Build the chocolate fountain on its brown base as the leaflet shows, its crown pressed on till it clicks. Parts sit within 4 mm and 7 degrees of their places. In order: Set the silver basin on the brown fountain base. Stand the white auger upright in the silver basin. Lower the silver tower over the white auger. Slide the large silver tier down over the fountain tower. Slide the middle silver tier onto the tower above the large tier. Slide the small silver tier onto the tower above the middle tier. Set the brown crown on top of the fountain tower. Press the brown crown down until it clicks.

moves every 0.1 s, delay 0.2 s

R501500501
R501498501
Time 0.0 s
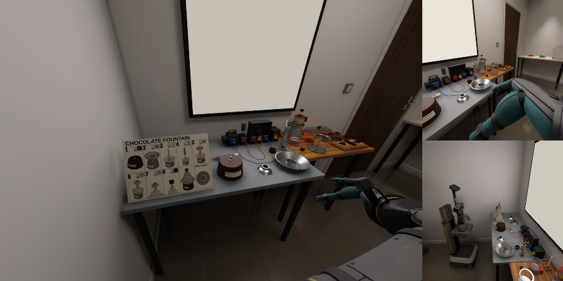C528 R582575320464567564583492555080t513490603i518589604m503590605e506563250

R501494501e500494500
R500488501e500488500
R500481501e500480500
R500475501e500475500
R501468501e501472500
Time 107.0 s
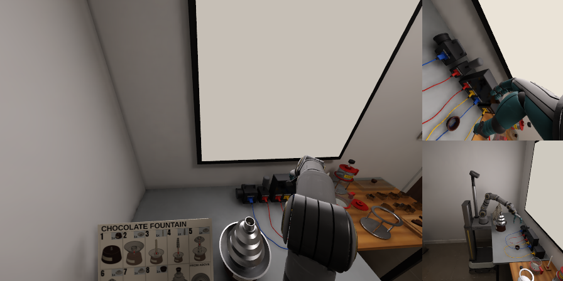C528 R603627371534594492504507600061t513502604i518576605m503577605e544561288

R546578499504498501500
R536579498503498501500
R527576498e548535511
R516565499502499501500e540532507
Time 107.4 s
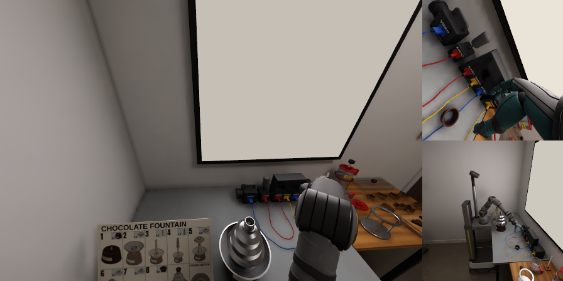C528 R623653371534594498500502600061t513502604i518576605m503577605e563572298

R508552500
R502535500
R500520500
hold
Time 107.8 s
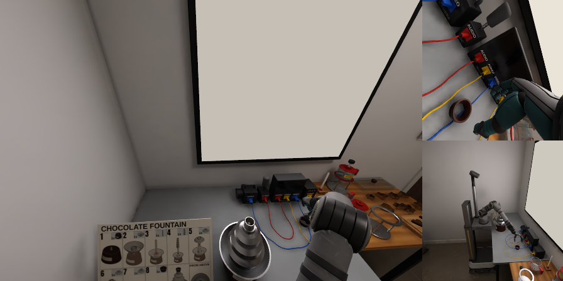C528 R628671371533594499500501600061t513502604i518576605m503577605e572579300

R499504501
hold
hold
hold
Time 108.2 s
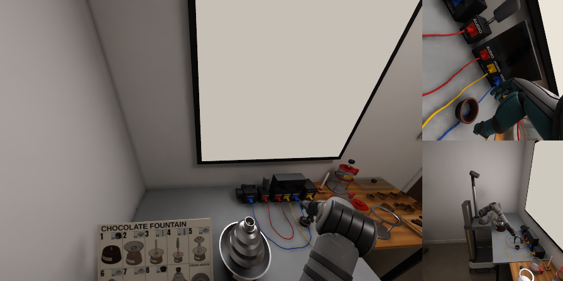C528 R629676371533594500499500600061t513502604i518576605m503577605e576582300

R500501500
R500503500
R501509500
R501516500
R502524500
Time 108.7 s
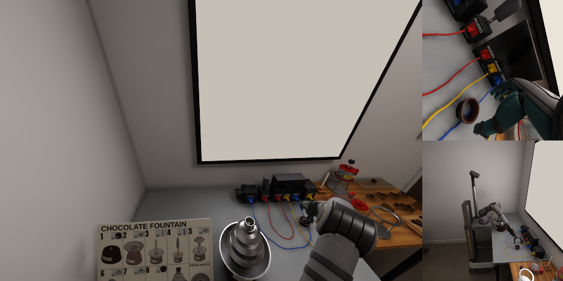C528 R629678371533594500499500600061t513502604i518576605m503577605e576583299

R502529500500500501500
R502527500
R502523500
R502515500
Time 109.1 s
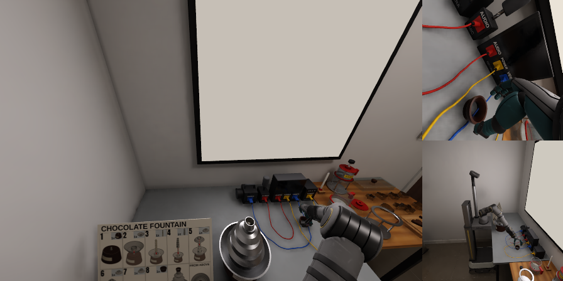C528 R629686371532595500499500600061t513502604i518576605m503577605e581588299

R501509500
hold
R500502500
hold
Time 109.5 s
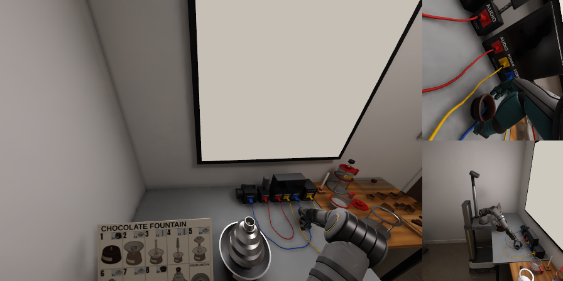C528 R630690371532595500499500600061t513502604i518576605m503577605e584591298

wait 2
Rt500504500i500498500m500497500
Rt500506500i500492500m500492500
Ri500490500m500490500
Rt500505500i500496500m500495500
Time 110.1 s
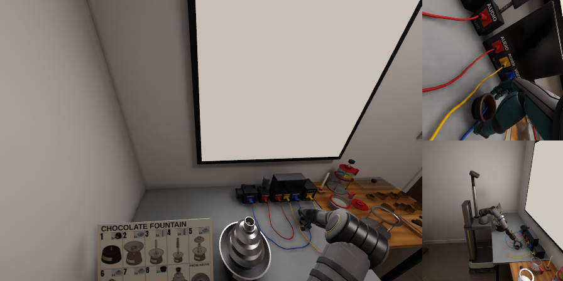C528 R630690371532595500499500600058t513504604i518575605m503575605e584591298

Rt500502500m500501500
Rt500509500i499497500m500499500
Rt501516499i499491499m500496499
Rt501520498i499487499m500493499
hold
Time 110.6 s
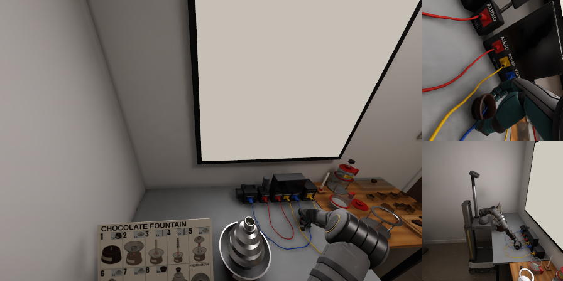C528 R630690371532595500499500600050t513508604i518570606m503570605e584591298

R500498501t501520497i500486498m500492499
R500495501
R499486500
R498476499500499500500
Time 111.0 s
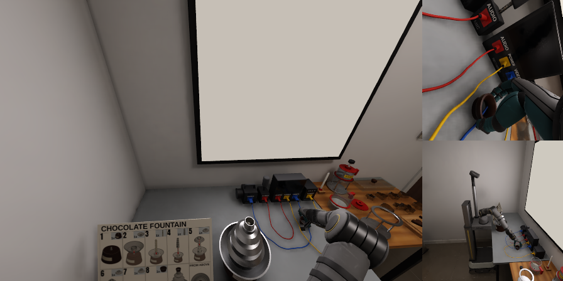C528 R630690371532595500499500600047t513509605i518569605m503569605e584591298

R493461498500497500500
R488447496500494500500
R477437493500489500500
R467433488500484500500
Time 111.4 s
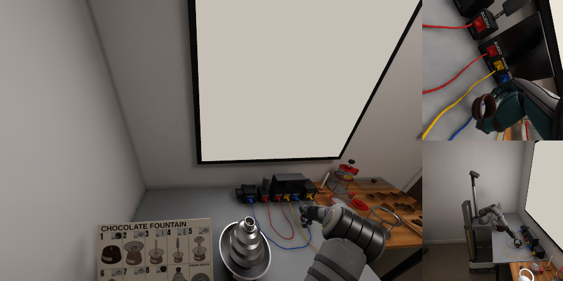C528 R628680371532595501497500600047t513509605i518569605m503569605e578584298

R455435484500479500500
R446440480500474500500
R438446478499470500500
R434451476499467500500
